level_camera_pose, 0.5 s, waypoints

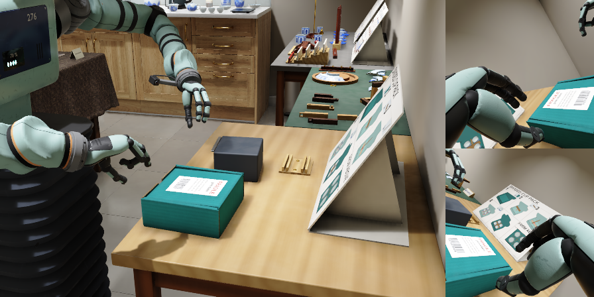R -166 363 808, 37 83 42, 83 -50 24, 25, tips 13 13 105, 13 66 105, 5 37 63. L -70 363 1094, 3 82 -57, -51 50 70, 40, tips 13 -13 105, 18 -65 105, 3 -66 106. Base. Camera 521, 0 37 93, 100 1 0
R458591452537583542583450524025t500500500i500500500m500500500 L483591523503582443449550570040t500500500i500500500m500500500 B500500500

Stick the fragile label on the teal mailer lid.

done
